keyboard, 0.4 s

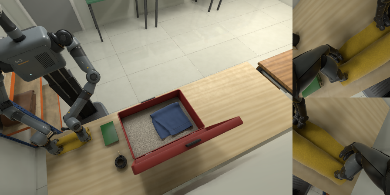R -724 1131 291, -21 86 47, 35 52 -78, 49, tips 17 14 123, 27 80 125, 6 80 125, -16 80 121. L -547 1133 371, -21 86 47, -35 -51 78, 48, tips 16 -15 124, 26 -79 125, 6 -79 125, -15 -79 121. Base. Camera 1172, -3 85 53, 100 4 0

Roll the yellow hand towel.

R> a2 f1 w4 k4 l2 z13 thumb 0 -3 0 index 0 2 0 middle 0 3 0 ring 0 3 0 L> a1 w4 k4 l2 z14 thumb 0 3 0 index 0 -3 0 middle 0 -3 0 ring 0 -3 0
